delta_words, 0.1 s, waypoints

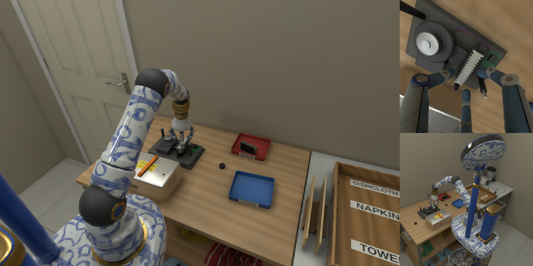R -124 726 903, -7 100 4, 89 9 -45, 49, tips 0 -32 146, 28 17 146, -28 16 147. Base. Camera 828, -3 60 80, 100 5 0

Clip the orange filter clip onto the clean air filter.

R left 1 up 27 near 2 tipaway 0 close 5t500502500i498499500m502499500 B500500501
